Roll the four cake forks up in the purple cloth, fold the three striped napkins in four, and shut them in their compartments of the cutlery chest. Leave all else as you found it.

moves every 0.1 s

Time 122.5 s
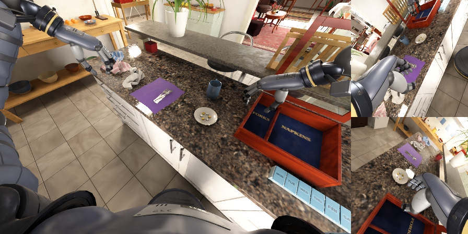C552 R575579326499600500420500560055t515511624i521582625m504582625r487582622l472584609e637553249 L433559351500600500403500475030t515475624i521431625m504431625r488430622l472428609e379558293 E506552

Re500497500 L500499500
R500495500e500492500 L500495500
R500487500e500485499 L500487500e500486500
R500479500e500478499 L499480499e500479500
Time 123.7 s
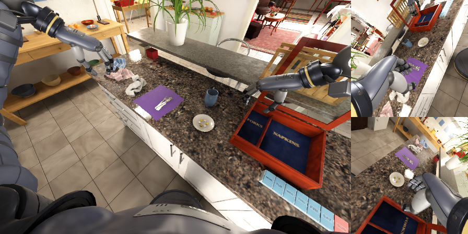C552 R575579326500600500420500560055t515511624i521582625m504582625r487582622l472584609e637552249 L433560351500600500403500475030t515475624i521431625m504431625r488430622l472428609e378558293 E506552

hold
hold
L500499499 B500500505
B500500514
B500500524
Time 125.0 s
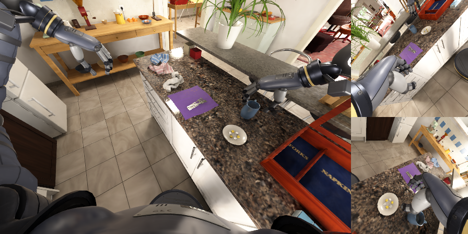C552 R574579326499600500420500560055t515511624i521582625m504582625r487582622l472584609e637552250 L432559351500600500403500475030t515475624i521431625m504431625r488430622l472428609e378557293 E506552

L499500499 B500500580
B500500581
B500500581
B500500580
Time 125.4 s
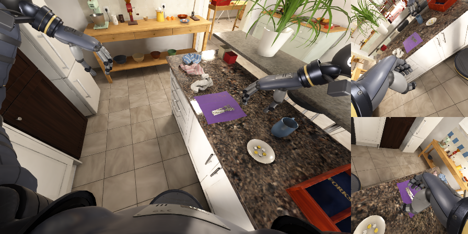C552 R574579326500600500420500560055t515511624i521582625m504582625r487582622l472584609e637552250 L432559351500600500403500475030t515475624i521431625m504431625r488430622l472428609e378558292 E506552

B500500577
B500500573
B500500568
B500500562
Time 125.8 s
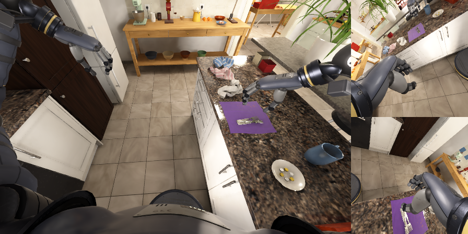C552 R574579326500600500420500560055t515511624i521582625m504582625r487582622l472584609e637552250 L432559351500600500403500475030t515475624i521431625m504431625r488430622l472428609e378558292 E506552

L501499500 B500500555
B500500548
R501500499 L501500500 B500500539
L501500500 B500500530
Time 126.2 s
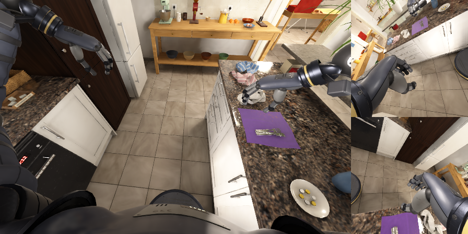C552 R574579326500600500420500560055t515511624i521582625m504582625r487582622l472584609e637552250 L432559351500600500403500475030t515475624i521431625m504431625r488430622l472428609e378558292 E506552

B500500521
R502500499 L502499500 B500500511
L502500501 B502500503
B509500499
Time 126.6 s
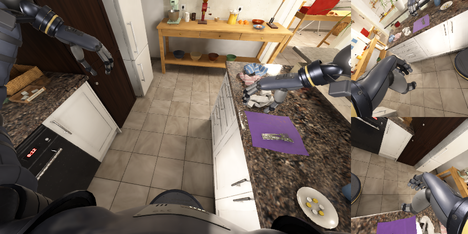C552 R575579326500600500420500560055t515511624i521582625m504582625r487582622l472584609e637552250 L433559351500600500403500475030t515475624i521431625m504431625r488430622l472428609e379558293 E506552

L501500501 B518500499
B528500500
L500502504499501500500 B537500500
B545500500
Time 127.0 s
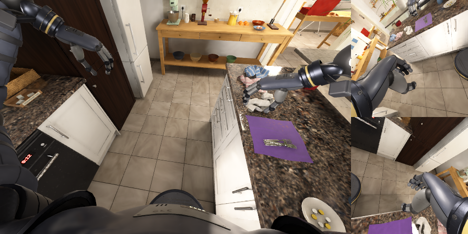C551 R575579326500600500420500560055t515511624i521582625m504582625r487582622l472584609e637552250 L433559351500600500403500476030t515475624i521431625m504431625r488430622l472428609e379558294 E506552

B552500500
B558500500
B563500500
B567500500
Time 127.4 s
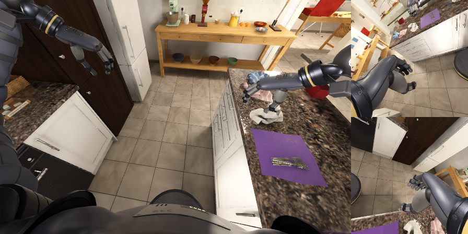C551 R575579326500600500420500560055t515511624i521582625m504582625r487582622l472584609e637552250 L433559351500600500403500476030t515475624i521431625m504431625r488430622l472428609e379558294 E506552

B569500500
B569500500
B568500500
B566500500
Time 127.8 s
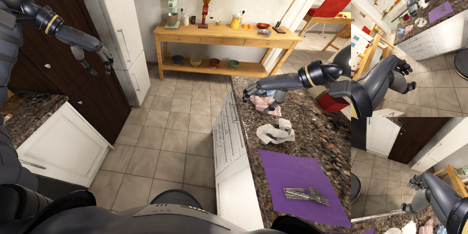C552 R575579326500600500420500560055t515511624i521582625m504582625r487582622l472584609e637552249 L433559351500600500403500476030t515475624i521431625m504431625r488430622l472428609e379558293 E506552

B563500500
B558500500
B552500500
B545500500
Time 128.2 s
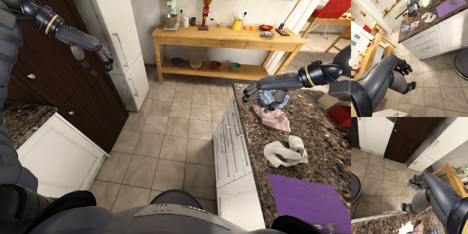C552 R575579326500600500420500560055t515511624i521582625m504582625r487582622l472584609e637552249 L433559351500600500403500476030t515475624i521431625m504431625r488430622l472428609e379557292 E506552

B537500500
B528500500
B518500500
B509500499
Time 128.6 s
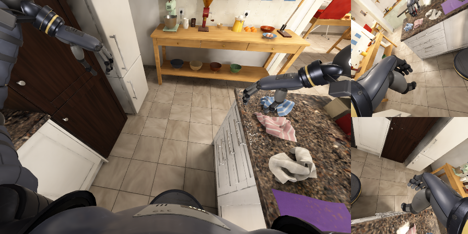C552 R575580326500600499420500560055t515511624i521582625m504582625r487582622l472584609e637552249 L433560351500600499403500476030t515475624i521431625m504431625r488430622l472428609e378557292 E506552

B502500493
B499500482
B499500473
R502500500 L502500501 B500500476
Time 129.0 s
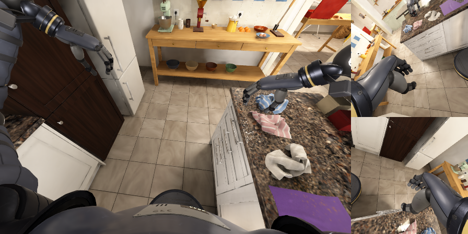C551 R575579326500600500420500560055t515511624i521582625m504582625r487582622l472584609e638552250 L433559351500600500403500476030t515475624i521431625m504431625r488430622l472428609e379558294 E506552

hold
L499500501 B500500498
B500500499
B500500496
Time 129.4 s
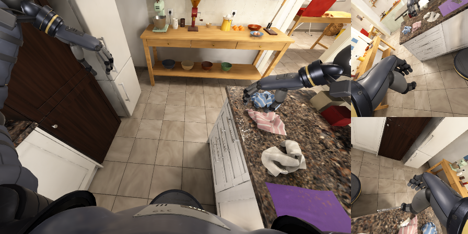C552 R575579326500600500420500560055t515511624i521582625m504582625r487582622l472584609e637552249 L433559351500600500403500476030t515475624i521431625m504431625r488430622l472428609e379557293 E506552

B500500494
B500500491
B500500490
B500500489
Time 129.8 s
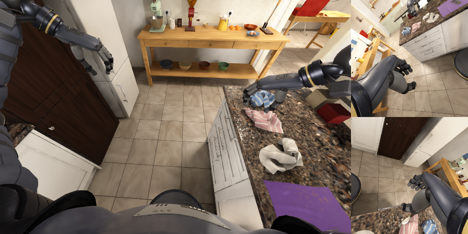C552 R575579326500600500420500560055t515511624i521582625m504582625r487582622l472584609e637552249 L432559351500600500403500476030t515475624i521431625m504431625r488430622l472428609e378557293 E506552

B500500488
B500500486
R500500500 B500500485
L501500500 B500500485
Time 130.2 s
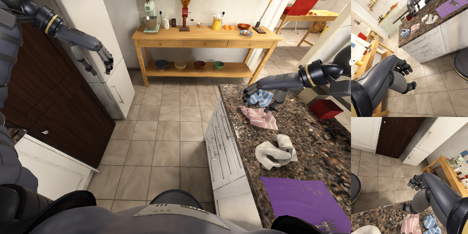C552 R575579326500600500420500560055t515511624i521582625m504582625r487582622l472584609e637552249 L433559351500600500403500476030t515475624i521431625m504431625r488430622l472428609e379558293 E506552

B500500484
B500500483
B500500483
B500500483
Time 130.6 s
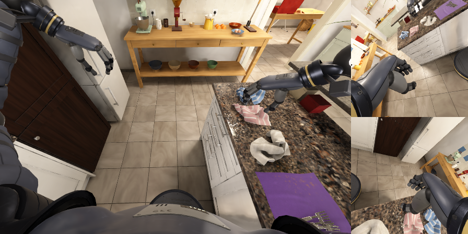C552 R575579326500600500420500560055t515511624i521582625m504582625r487582622l472584609e637552249 L433559351500600500403500476030t515475624i521431625m504431625r488430622l472428609e379558293 E506552

B500500482
B500500482
B500500483
B500500483
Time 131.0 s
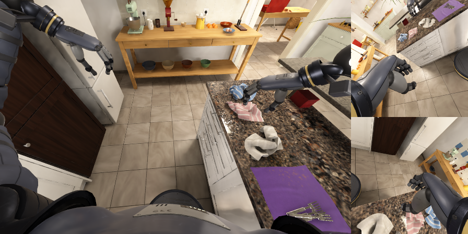C552 R575579326500600500420500560055t515511624i521582625m504582625r487582622l472584609e637552249 L433559351500600500403500476030t515475624i521431625m504431625r488430622l472428609e379558293 E506552

B500500484
B500500484
B500500485
B500500486
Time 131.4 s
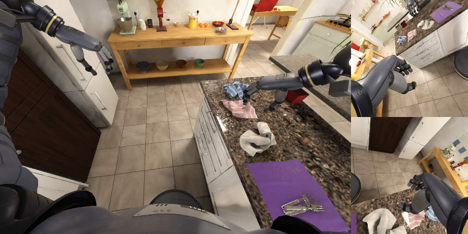C552 R575579326500600500420500560055t515511624i521582625m504582625r487582622l472584609e637552249 L433559351500600500403500476030t515475624i521431625m504431625r488430622l472428609e379558293 E506552

B500500488
B500500489
B500500490
B500500491
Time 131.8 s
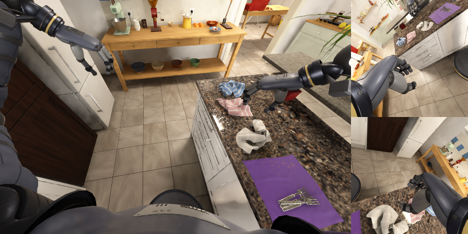C552 R575579326500600500420500560055t515511624i521582625m504582625r487582622l472584609e637552249 L433559351500600500403500476030t515475624i521431625m504431625r488430622l472428609e379558293 E506552

B500500493
B500500495
B500500497
B500500498
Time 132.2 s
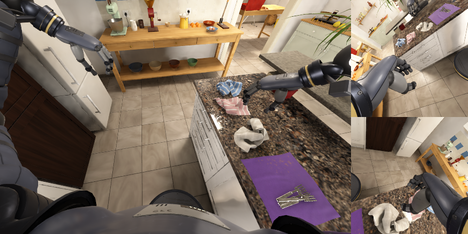C552 R575579326500600500420500560055t515511624i521582625m504582625r487582622l472584609e637552249 L433559351500600500403500476030t515475624i521431625m504431625r488430622l472428609e379558293 E506552

hold
hold
B500500499
B500500498
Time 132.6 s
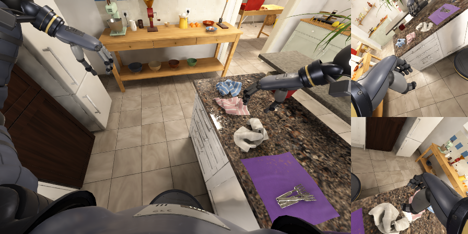C552 R575579326500600500420500560055t515511624i521582625m504582625r487582622l472584609e637552250 L433559351500600500403500476030t515475624i521431625m504431625r488430622l472428609e379558293 E506552

B500500497
B500500497
B500500497
B500500496
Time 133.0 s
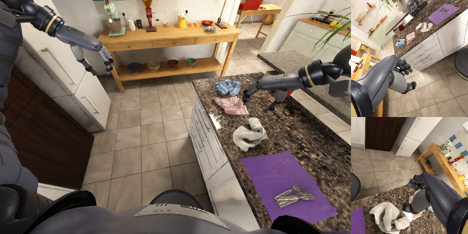C552 R575579326500600500420500560055t515511624i521582625m504582625r487582622l472584609e637552250 L433559351500600500403500476030t515475624i521431625m504431625r488430622l472428609e379558293 E506552

B500500495
B500500494
B500500494
B500500494
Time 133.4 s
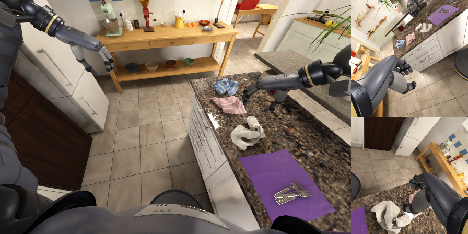C552 R575579326500600500420500560055t515511624i521582625m504582625r487582622l472584609e637552250 L433559351500600500403500476030t515475624i521431625m504431625r488430622l472428609e378558293 E506552

B500500494
B500500493
B500500493
B500500492
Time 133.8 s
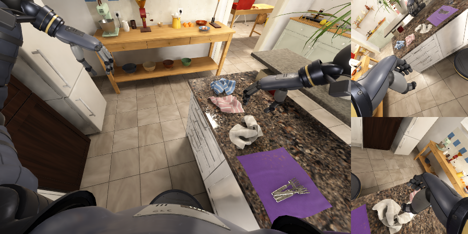C552 R575579326500600500420500560055t515511624i521582625m504582625r487582622l472584609e637552250 L433559351500600500403500476030t515475624i521431625m504431625r488430622l472428609e378558293 E506552

B500500492
B500500492
B500500492
B500500491
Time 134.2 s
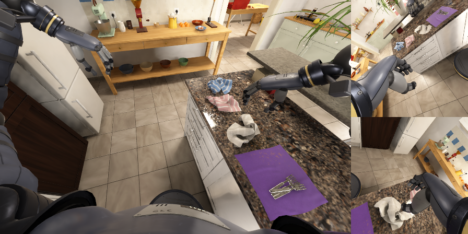C552 R575579326500600500420500560055t515511624i521582625m504582625r487582622l472584609e637552250 L433559351500600500403500476030t515475624i521431625m504431625r488430622l472428609e378558293 E506552

B500500491
B500500491
B500500491
B500500491
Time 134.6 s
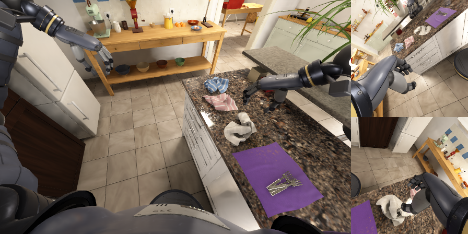C552 R575579326500600500420500560055t515511624i521582625m504582625r487582622l472584609e637552250 L433559351500600500403500476030t515475624i521431625m504431625r488430622l472428609e378558293 E506552

B500500491
B500500491
B500500491
B500500491
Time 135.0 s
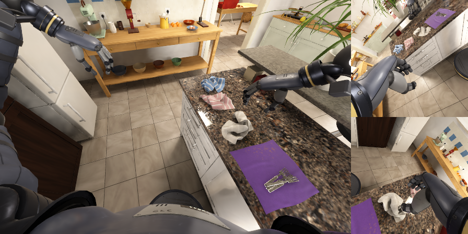C552 R575579326500600500420500560055t515511624i521582625m504582625r487582622l472584609e637552250 L433559351500600500403500476030t515475624i521431625m504431625r488430622l472428609e378558293 E506552

B500500492
B500500492
B500500492
B500500492
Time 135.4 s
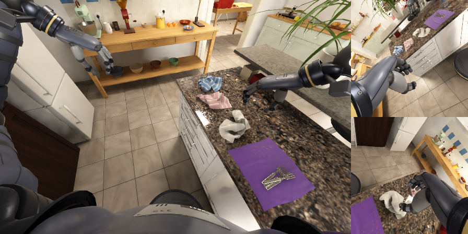C552 R575579326500600500420500560055t515511624i521582625m504582625r487582622l472584609e637552250 L433559351500600500403500476030t515475624i521431625m504431625r488430622l472428609e378558293 E506552

B500500493
B500500493
B500500493
B500500494
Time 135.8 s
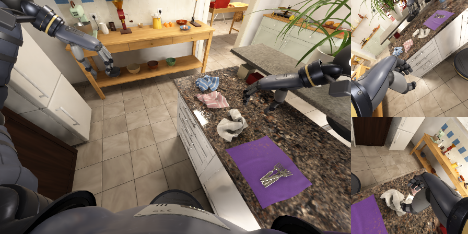C552 R575579326500600500420500560055t515511624i521582625m504582625r487582622l472584609e637552250 L433559351500600500403500476030t515475624i521431625m504431625r488430622l472428609e379558293 E506552

B500500494
B500500495
B500500495
B500500496
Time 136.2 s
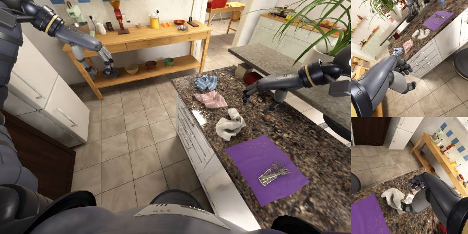C552 R575579326500600500420500560055t515511624i521582625m504582625r487582622l472584609e637552250 L433559351500600500403500476030t515475624i521431625m504431625r488430622l472428609e379558293 E506552

B500500496
B500500497
B500500497
hold
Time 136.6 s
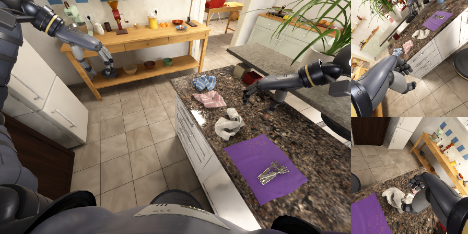C552 R575579326500600500420500560055t515511624i521582625m504582625r487582622l472584609e637552250 L433559351500600500403500476030t515475624i521431625m504431625r488430622l472428609e379558293 E506552

hold
hold
B500500497
B500500489
B500500477
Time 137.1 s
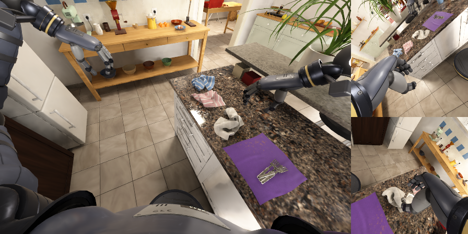C552 R575579326500600500420500560055t515511624i521582625m504582625r487582622l472584609e637552249 L433559351500600500403500476030t515475624i521431625m504431625r488430622l472428609e379558293 E506552

R501500499 L502500500 B500500465
R502500499 B500500454
R502500499 B500500444
L502499500 B500500436
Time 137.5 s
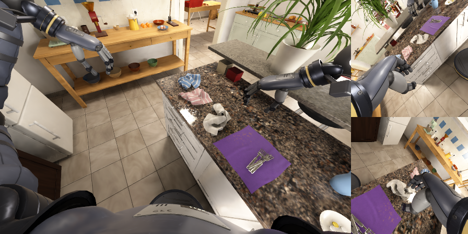C552 R575579326500600500420500560055t515511624i521582625m504582625r487582622l472584609e637552249 L433559351500600500403500476030t515475624i521431625m504431625r488430622l472428609e379558293 E506552

B500500430
R501500499 L501500500 B500500426
B500500423
B500500422
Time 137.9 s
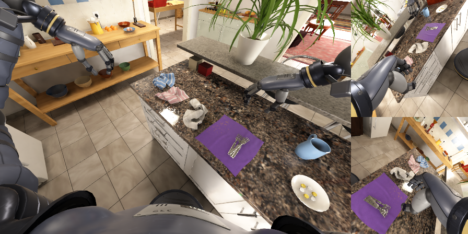C552 R575579326500600500420500560055t515511624i521582625m504582625r487582622l472584609e637552249 L433559351500600500403500476030t515475624i521431625m504431625r488430622l472428609e379558293 E506552

B500500423
B500500426
B500500431
B500500438
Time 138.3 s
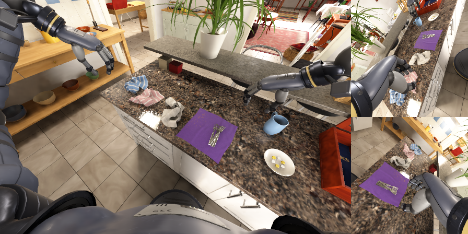C552 R575579326499600500420500560055t515511624i521582625m504582625r487582622l472584609e637552249 L433559351500600500403500476030t515475624i521431625m504431625r488430622l472428609e379558293 E506552

B500500447
B500500457
R498500500 L498500500 B500500468
R498500501 B500500479
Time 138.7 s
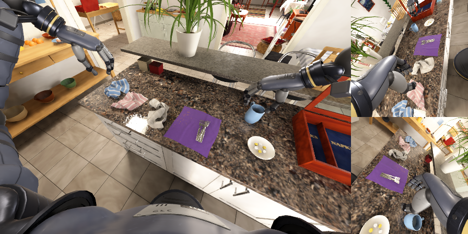C552 R575579326499600500420500560055t515511624i521582625m504582625r487582622l472584609e637552249 L433559351500600500403500476030t515475624i521431625m504431625r488430622l472428609e379558294 E506552

L498500499
R498499501 L498500499
hold
hold
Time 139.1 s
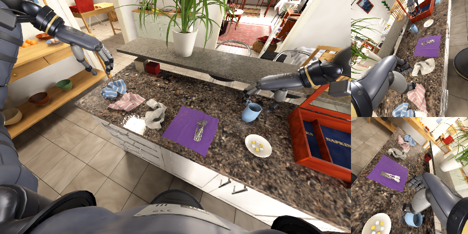C552 R575579326500600500420500560055t515511624i521582625m504582625r487582622l472584609e637552250 L433559351500600500403500476030t515475624i521431625m504431625r488430622l472428609e379558293 E506552

hold
hold
E494500
E477500
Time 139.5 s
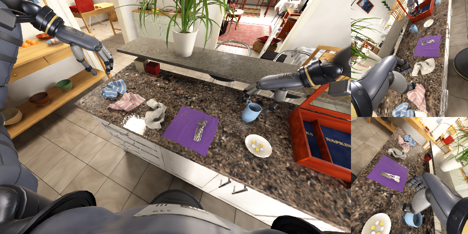C552 R574579326500600500420500560055t515511624i521582625m504582625r487582622l472584609e637552250 L432559351500600500403500476030t515475624i521431625m504431625r488430622l472428609e378558293 E505552

E458500
E452500
E465500
hold
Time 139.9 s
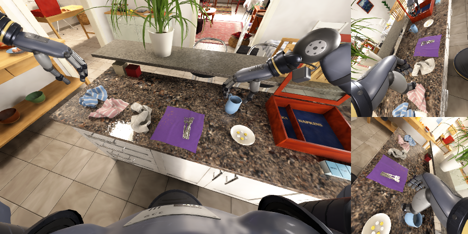C552 R557579338500600500411500545055t515511624i521582625m504582625r487582622l472584609e632552273 L413559337500600500409500459030t515475624i521431625m504431625r488430622l472428609e370558271 E496552

hold
hold
hold
hold
hold
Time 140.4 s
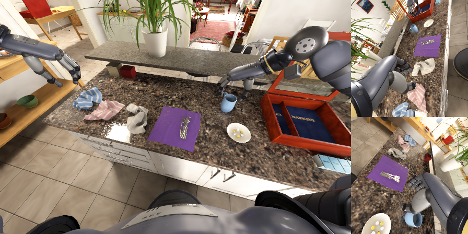C552 R555579339500600500410500543055t515511624i521582625m504582625r487582622l472584609e631552276 L411559335500600500410500457030t515475624i521431625m504431625r488430622l472428609e369558268 E494552

R503501499 L508504500500502500500t500499500i500501500m500501500r500501500l500501500
R505501498500499501500 L517509501500503500500
R509502497 L528514501500505500500
R512503497501499501500 L535518501500507500500
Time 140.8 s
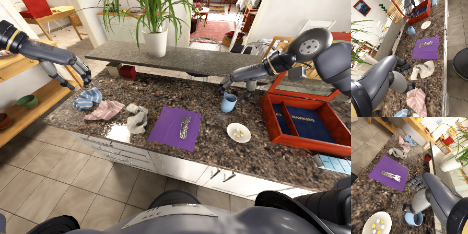C552 R558580338499600500409499542055t515511624i521582625m504582625r487582622l472584609e632552274 L419564336500600500407500463028t515475624i521431625m504432625r488431622l472429609e370559270 E494552

R512503497501498502500 L538520502500508500500
R512503496501498502500 L538520502500508500500
R512503496501499502500 L538520502500507500500
R512503496501499502500 L538520502500507500500
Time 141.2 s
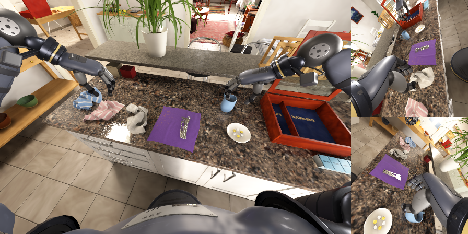C552 R563581336496600502409495540055t515511624i521582625m504582625r487582622l472584609e634552268 L436573336499600500404499474028t515475624i521431625m504432625r488431622l472429609e374564276 E494552

R512503496500498501500 L538519502500508500500
R512503497500498501500 L538520502500508499500e513508516
R512503497500499502500 L537520502500507499500
R512503497501499502500 L537519502501507500500
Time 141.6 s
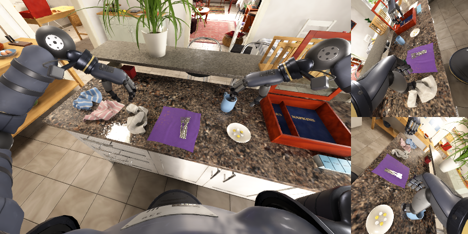C552 R568582335493600502408493538055t515511624i521582625m504582625r487582622l472584609e636552263 L452581337500600499401500485028t515475624i521432625m504432625r488431622l472429609e381568284 E494552

R512503496501498501500 L538520501501507500500
R512503496501498501500 L538520501500508500500
R512503496500499502500 L538520502500508500500
R512503497500499502500 L537519503500507499500
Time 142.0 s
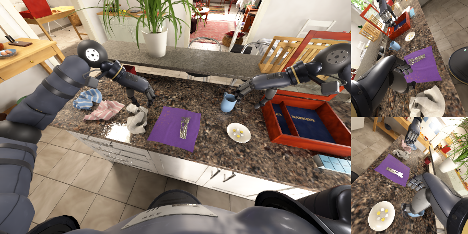C552 R573584333491600503407490536055t515511624i521582625m504582625r487582622l472584609e637552258 L469590338499600500400499497028t515475624i521432625m504432625r488431622l472429609e390573292 E494552

R512503497501498502500 L537519502500507499500
R512503496 L538520501500507500500
R512503496501499501500 L538520501501507500500
R512503496500498502500 L538519500501507500500
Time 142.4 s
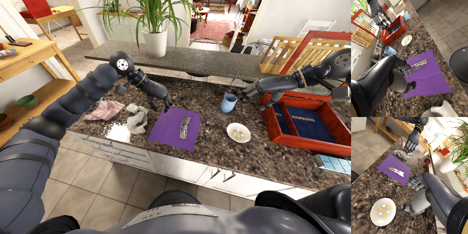C552 R578585332488599504407488534055t515511624i521582625m504582625r487582622l472584609e637552254 L485599339500600500400500507028t515475624i521432625m504432625r488431622l472429609e401578299 E494552

R512503496500498502500 L538518499500506499500
R512503496 L539517498500506499500
R512503496501499501500 L538517498500506499500e527506510
R512503496501498502500 L538517497500505498500e527505509
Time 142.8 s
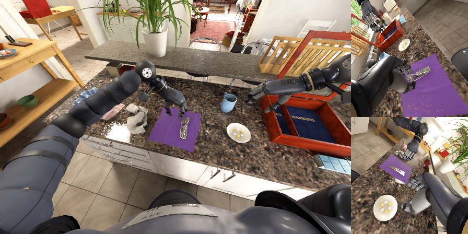C552 R583587330486599504406485531055t515511624i521582625m504582625r487582622l472584609e638551250 L502606338501600499401501516028t515475624i521432625m504432625r488431622l472429609e414581304 E494552

R512503497501498502500 L538517497500505499500
R512503497 L539518497500506499500
R512503497500499501500 L537520498500506499500
R512503496501498502500 L534524498500505499500
